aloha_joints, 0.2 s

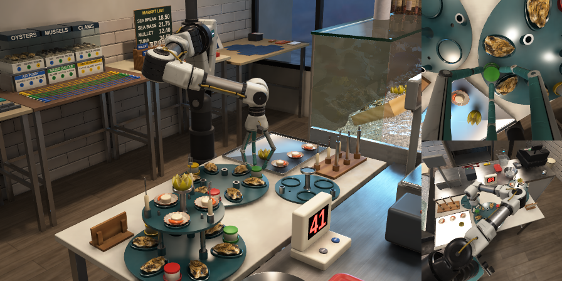R joints 104 88 -122 107 -95 73 27, 374 -449 62, 0 0 -100, -99 13 0, 44, tips 0 -29 199, 24 14 199, -25 14 200. Torso joints 479. Base. Camera 763 -2118 820, -30 88 -36, 95 31 -2
[1.818, 1.541, -2.121, 1.865, -1.661, 1.276, 0.464, 0.25, 0.000, -0.029, 0.199, 0.024, 0.014, 0.199, -0.025, 0.014, 0.200, 0.479, 0.000, 0.000, 0.000]

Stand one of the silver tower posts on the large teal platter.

[1.881, 1.535, -2.021, 1.882, -1.613, 1.433, 0.512, 0.30, 0.000, -0.033, 0.199, 0.029, 0.016, 0.199, -0.029, 0.017, 0.200, 0.479, 0.000, 0.000, 0.000]
